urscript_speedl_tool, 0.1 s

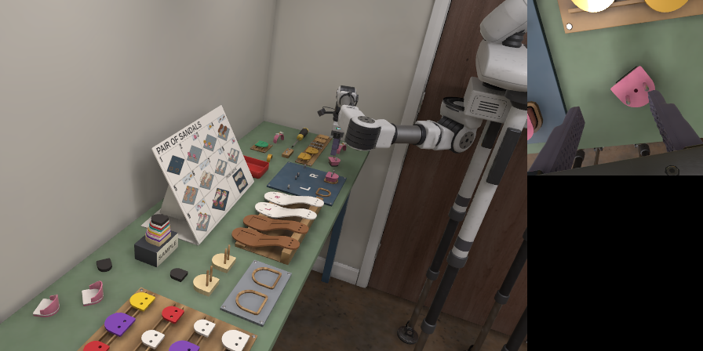R 361 682 1559, 0 100 -1, 29 2 96, 64. Base. Camera 761, 5 47 88, 99 -11 0

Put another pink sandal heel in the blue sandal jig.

speedl(in_tool([-0.002, 0.042, 0.023, 0.01, -0.01, -1.25]), a=5)
rq_move(106)
set_base([0.000, 0.000, 0.00])
